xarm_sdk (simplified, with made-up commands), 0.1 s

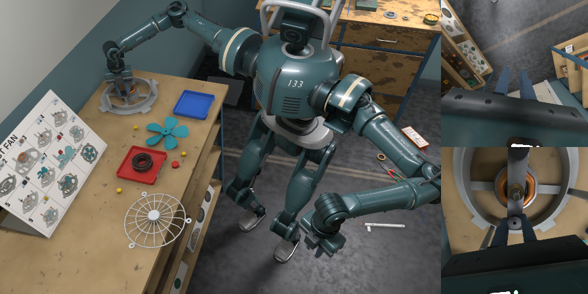R 304 -657 70, 0 0 -100, -81 58 0, 25. L 429 366 148, 0 0 -100, 20 98 0, 20. Base. Camera 911 471 1065, -48 -45 -75, -66 75 -2
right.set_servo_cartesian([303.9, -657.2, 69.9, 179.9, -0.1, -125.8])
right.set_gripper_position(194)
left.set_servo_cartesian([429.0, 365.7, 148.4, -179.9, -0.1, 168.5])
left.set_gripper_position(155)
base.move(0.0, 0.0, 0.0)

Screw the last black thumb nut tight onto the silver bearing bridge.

right.set_servo_cartesian([303.8, -655.9, 70.0, 180.0, -0.1, -154.7])
right.set_gripper_position(1)
left.set_servo_cartesian([429.0, 365.7, 149.0, -179.9, -0.1, 168.5])
base.move(0.1, 0.0, 0.0)
